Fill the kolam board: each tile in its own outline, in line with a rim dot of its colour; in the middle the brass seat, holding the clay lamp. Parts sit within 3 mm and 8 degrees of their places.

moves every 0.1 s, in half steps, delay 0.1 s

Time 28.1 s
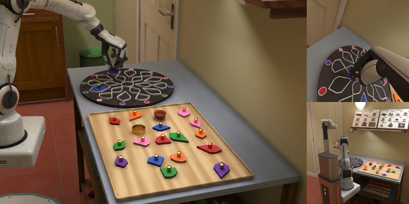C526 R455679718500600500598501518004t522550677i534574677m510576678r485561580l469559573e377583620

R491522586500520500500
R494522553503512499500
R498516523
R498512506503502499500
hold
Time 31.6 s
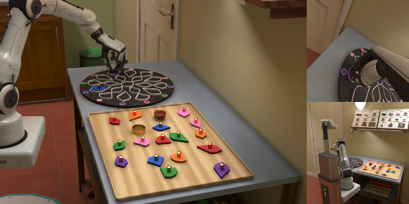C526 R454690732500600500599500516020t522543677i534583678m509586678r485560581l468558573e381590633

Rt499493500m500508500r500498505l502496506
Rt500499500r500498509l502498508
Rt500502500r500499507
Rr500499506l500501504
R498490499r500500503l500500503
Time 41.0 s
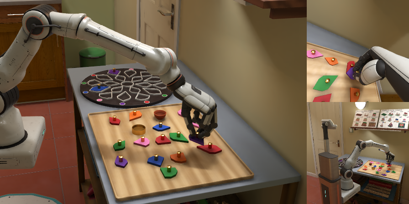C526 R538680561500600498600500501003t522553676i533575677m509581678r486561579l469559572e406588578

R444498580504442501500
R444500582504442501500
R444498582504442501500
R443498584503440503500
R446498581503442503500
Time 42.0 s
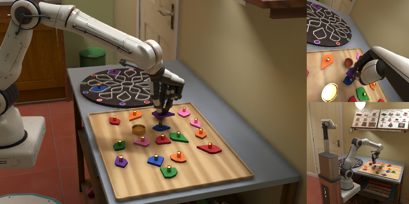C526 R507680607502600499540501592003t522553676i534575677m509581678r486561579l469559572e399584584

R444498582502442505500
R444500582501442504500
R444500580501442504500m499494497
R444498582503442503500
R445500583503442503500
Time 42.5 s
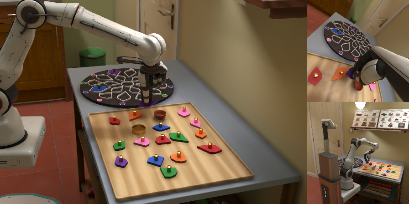C526 R493679627501600499491501600003t522553676i534575677m509580678r486561579l469559572e402585591

R444500580501444504500
R444500582501442504500
R444500580501444503500
R444504580501444503500
R448512575499448504500
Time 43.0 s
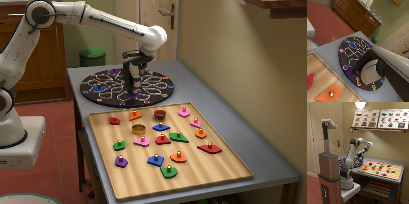C526 R478680649502600500442501581003t522553676i534575677m508580678r486561579l469559572e405588601

R460520558499458504500
R471524539501472503500
R483522517501486503500
R492516506
hold
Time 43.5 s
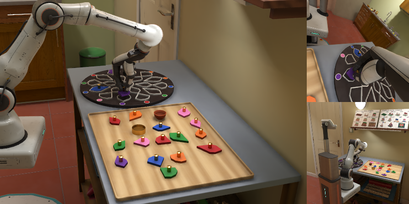C526 R470685660500600499421501561003t522553676i534575677m508580678r486561579l469559572e408592607

R498500499502500501500t498503499i500501500m500496498r500500501
Rr500499502l501499502
R499498497
Rt499503500m500497499r500499503l501499503
Rr500499503l501499503
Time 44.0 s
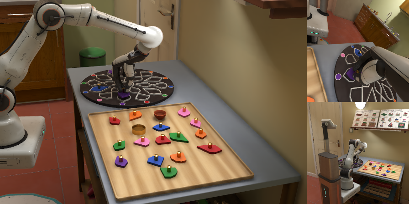C526 R470686660500600500421500561004t521552676i534576677m508580678r486560582l469558574e408592607

R499498497r500499503
R499498496t499504499l501499502
hold
hold
hold
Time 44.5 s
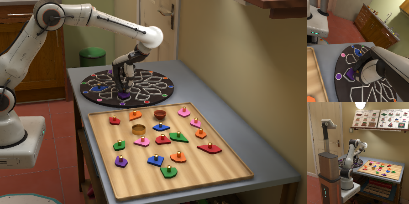C526 R471686660500600500421500561005t521552677i534576677m509580678r486559585l470557577e408592607

R498498495500494500500
R498502495500490500500
R499506496500490500500
R499508496500492500500
R497510497
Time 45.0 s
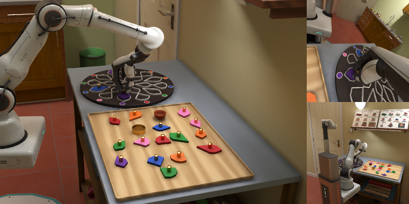C526 R471688659500600500417500555005t521552677i534576677m509580678r486559585l470557577e410593608

R496510499
R498508499
R499506497
hold
hold
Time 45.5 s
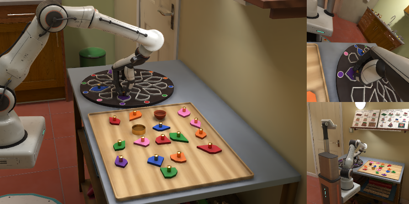C526 R470690659500600500417500555005t521552677i534576677m509581678r486559585l470557577e410593608

hold
Rt500502499m500498499
Rt500499500m500499500
Ri500501500m500501500
Rt500498500i500502500m500502500
Rt500497500i500503500m500503500
Rt500496500i500504500m500503500
R498500499t500490501i500510501m500508500r500500503l500499502
Rt500484500i500514501m500511500
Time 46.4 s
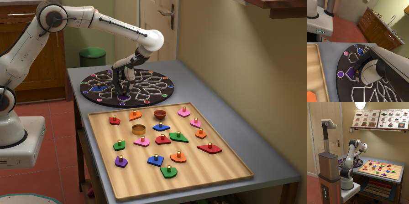C526 R470690659500600500417500555010t521550676i534580677m509585678r486559585l470557577e410593608

Rt500483500r500501504l500499502
Rt500486500m500503500r500500503l500500502
Rt500497500i500502500m500501500r500500503l501500502
Rt500504500r500500503l501500502
R499494497t500506500r500499502l501500502
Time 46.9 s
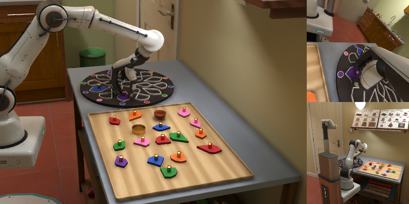C526 R470690659500600500417500555038t521533676i534593678m509593678r486559590l470556581e410594608

R499486497m501501500r500499502l500500503
R499476497t500502500
R497466497r500499501
R499466485500504500500r500499501
R499472466500512500500m499500500
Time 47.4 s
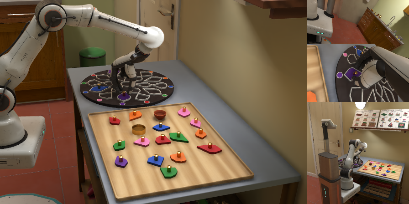C526 R470684659500600500417500556034t521539676i534593678m510594678r486558593l469555584e408592607

R500482439500522500500
R502490411500532500500
R501496390500538500500
R501498384500540500500
R503498384500542500500
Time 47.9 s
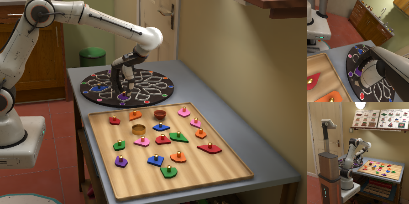C526 R471682637500600501435500576034t521539676i534593678m509594678r486557594l469555584e400585595

R502498380498542499500
R501498382498542499500
R501498384498542499500
R501500382497542501500
R501498382497542501500
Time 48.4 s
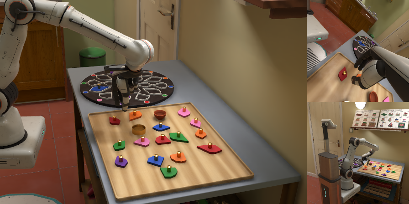C526 R472682603500600501474499597034t521539676i534593678m509594678r486557594l469555584e391581584

R501498382498542499500
R501498384498542499500
R503500384496542499500
R503504389496540499500
R500508403497534501500
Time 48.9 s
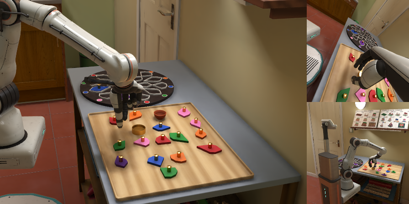C526 R473682571500600501514499599034t521539676i534593678m509594678r486557594l469555584e386580576

R501512430497524501500
R501512460496514499500
R500510483
R499504496
hold
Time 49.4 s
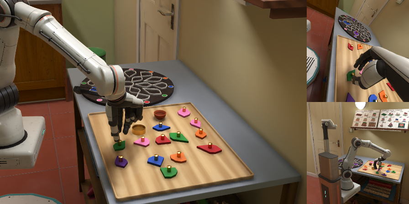C526 R473685560500600501527499596034t521539676i534593678m509594678r486557594l469555584e386580573

hold
hold
R499500502
Rt500502500i500498500m500497500
R498506499t500504500i500496500m500495500
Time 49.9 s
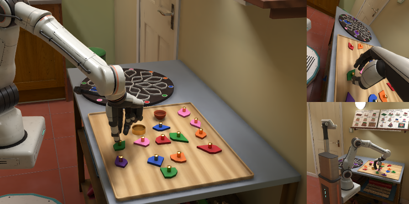C526 R473685560500600500526500596033t521539676i534593678m509594678r486557594l469555584e386580573

R497512497t500504500i500496500
R498522495500502500500t500504500i500496500m500495500
R497526497t500504500i500496500m500495500
R498522499i500496500m500495500
R500514500t500504500i500495500m500495500
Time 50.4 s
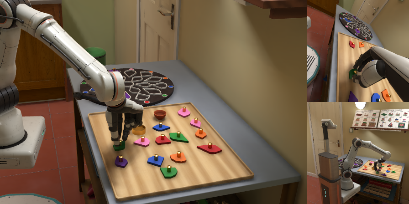C526 R473690560500600500527500596019t522545676i534586678m509585678r486557594l469555584e388581572

R500506500t500504500i500495500m500495500
R498502499t500504500i500495500m500495500
Rt500504500i500495500m500495500
Rt500504500i500495500m500495500
Rt500504500i500495500m500495500
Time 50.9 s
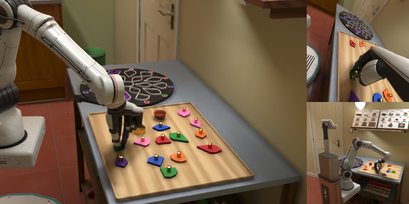C526 R473692559500600500527500596007t522550677i534579678m509578678r486557594l469555584e389581572

Rt500501500i499499500m500499500
Rt500505498i499498499m500498498r500500499l501500499
Rt501510496i498496498m500497497r500500496l501501496
Rt501513496i499494498m500495497
Rt501511497r500500496l501501496
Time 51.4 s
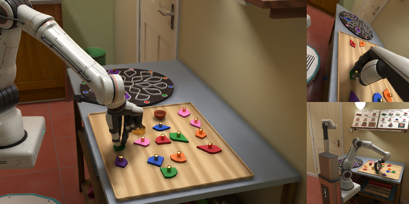C526 R473692559500600500527500596004t522552676i533578678m509577677r486557590l470556581e389581572

Ri499494498m500495498r500500496l501501497
Rr500500496l501501497
R499500504t500511497r500501496l500501497
Rr499501496l500500497
Rr499501496l500501497
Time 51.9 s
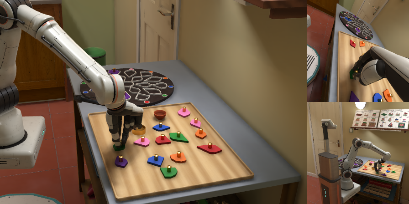C526 R473692560500600500527500596003t522553676i534578678m509577678r486558585l470558576e389581572

hold
Rr500501497l500501497
hold
R497492501t501509497r500502498l500501498
R497480501t501508497i499495498m499496498
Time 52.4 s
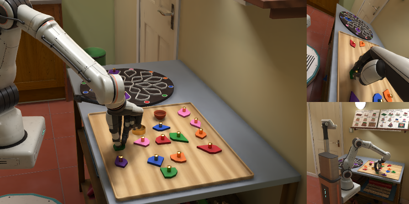C526 R473691560500600500527500596003t522553676i534578678m509577678r486559581l469559572e388581572

R499464502i499496498r499502499
R499452504t501507498r499502499
R496450522500504500500m500497499
R491460550500512500500i499496499
R487474580500520500500i499497499
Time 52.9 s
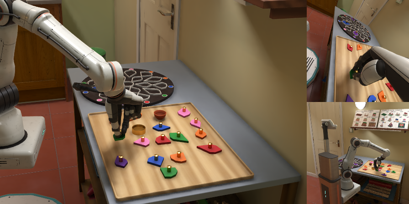C526 R472681565500600500531500595004t522552676i534578678m508577678r485561579l469560572e382578577

R482488606500526500500
R478494622502528501500t500506499
R479498624503530499500
R479498626501530498500t500506498
R479498626501530498500
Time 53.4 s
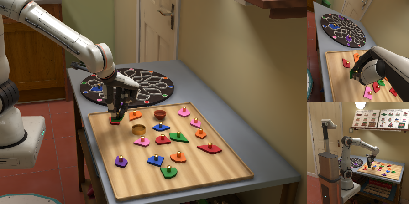C526 R467679597499600499555502583004t522552677i534578678m508577678r485561579l469560572e361575588

R478498624503530497500
R479498620503530497500
R480496610503526497500
R484496598503522497500
R486498586503520497500
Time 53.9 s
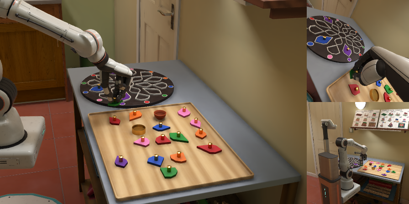C526 R462679627499600499575501567004t522552676i534578678m508577678r485561579l469560572e347576586

R486500582503520499500
R487498578503520499500
R489498574503518499500
R487498572503516499500
R487498572503516499500
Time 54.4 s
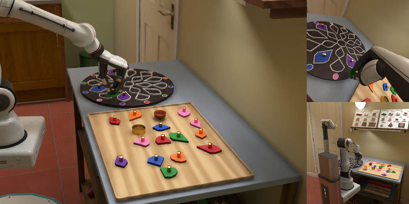C526 R459679648500600499585501552004t522552676i534578678m508577678r485561579l469560572e349576582

R489498573503518499500
R490498571503518499500
R488498576502518501500
R485498586502522501500
R483500596502524501500
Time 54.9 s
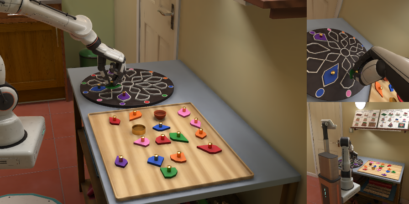C526 R456679670500600499593500536004t522552676i534578678m508577678r485561579l469560572e358575586

R483504602503524499500
R483510608503526499500
R486518593502522501500
R489524566502516501500
R494520534502510501500
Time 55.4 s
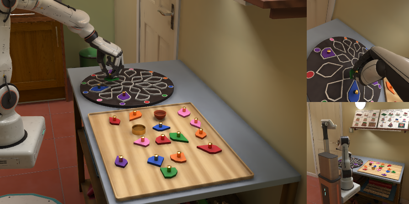C526 R452683695500600500599500516004t522552676i534578678m508577678r485561579l469560572e370577604

R498516512
hold
R499502496
R499498497
hold
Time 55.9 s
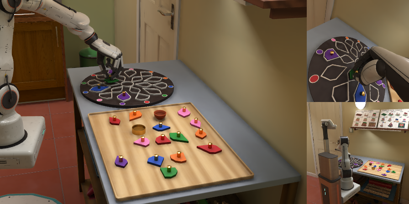C526 R452686697500600500599500514004t522552676i534578678m508577678r485561579l469560572e371578606

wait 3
R499498496
hold
hold
R501498498
hold
hold
R496502499
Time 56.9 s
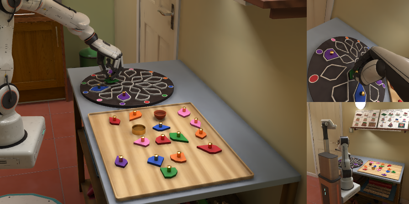C526 R452686697500600500599500514004t522552676i534578678m508577678r485561579l469560572e371578606

R496508499
R496514499
R499514497
R499514497
R501508498
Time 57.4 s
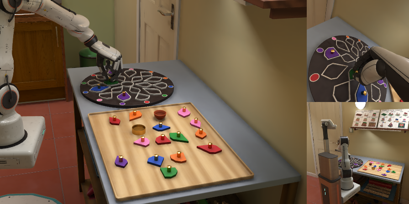C526 R451689697500600500599500514004t522552676i534578678m508577678r485561579l469560572e372578607

R501504498
R499500497
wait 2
Rt500503499i500498499m500499499
Rt500501500i500499500m500499500
Rt500499500i500501500m500501500
Rt500498500i500502500m500502500
Rt500498500i500502500m500502500
Rt500497500i500503500m500503500
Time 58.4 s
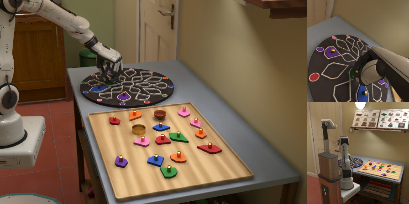C526 R451690697500600500599500514008t522550676i534580678m508579678r485561579l469560572e372578608

Rt500492500i500509500m500511500r500498503l501498503
Rt500485500i500514500m500514500r501496505l500498505
Rt500484500r500497509l501497508
Rt500490500i500506500r500499506l501498507
Rt500501500r500500504l500500504
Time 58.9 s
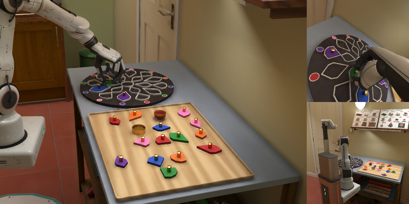C526 R451690697500600500599500514038t521534676i534594678m509593678r486558588l469556580e372578608

Rt500505500r500500503l500500502
R501496498r500500503l501500503
R501488498r500500503l501499503
R499478497r500500503
R499468497
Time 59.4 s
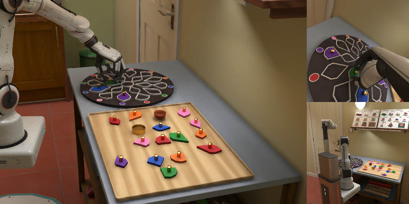C526 R451687696500600500599500514034t522539676i534594678m509593678r486557593l470556584e371578607

R503466491
R511470474
R520480450500498500500
R531490424
R538496405
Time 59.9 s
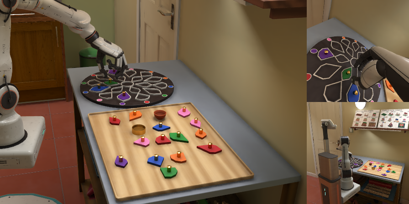C526 R457682684500600500599500515034t522539676i534594678m509593678r486557593l470556584e368576599

R543498396
R544498394498500499500
R544498393
R544498394
R544498393
